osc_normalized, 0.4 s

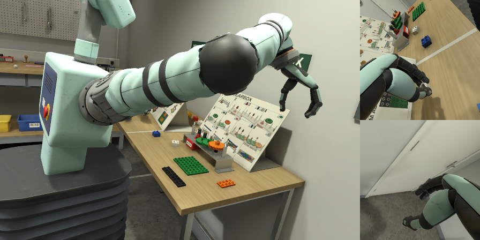R 449 -460 343, 0 0 -100, 51 -86 0, 46, tips 13 10 105, 20 68 106, 5 69 106. L 460 391 66, 0 0 -100, -27 96 0, 8, tips 13 -28 105, 19 -46 106, 5 -50 105. Base. Camera -141 -779 466, 56 77 -30, 82 -55 13

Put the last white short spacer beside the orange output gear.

[0.000, 0.000, 0.000, 0.000, 0.000, 0.000, -0.14, 0.000, 0.000, 0.000, 0.000, 0.000, 0.000, 0.000, 0.000, 0.000, -0.003, 0.002, 0.039, 0.000, 0.000, 0.000, 1.00, 0.000, 0.000, 0.000, 0.000, 0.000, 0.000, 0.000, 0.000, 0.000, 0.000, 0.000, 0.000]
